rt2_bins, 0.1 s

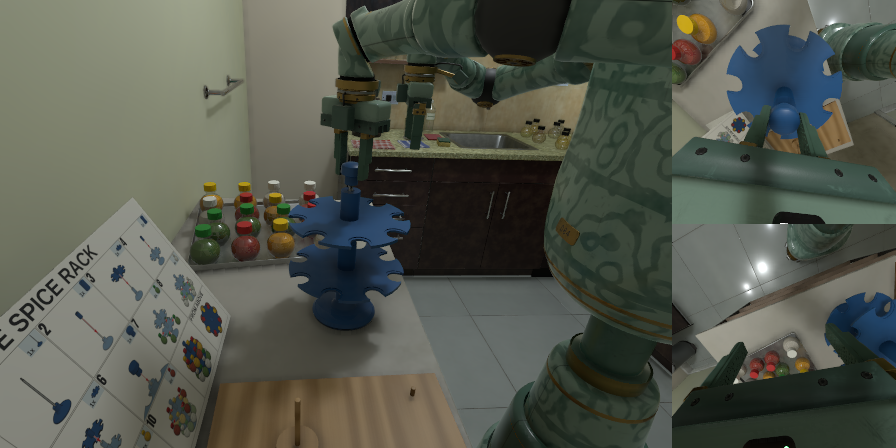R 353 -329 322, 0 0 -100, 0 100 0, 110. L 483 -103 306, 0 0 -100, -84 55 0, 37. Base. Camera 476 561 510, 4 -90 -42, -100 -7 4

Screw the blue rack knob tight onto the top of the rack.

0 128 128 128 128 128 128 0 128 128 126 128 128 128 255 128 128 128
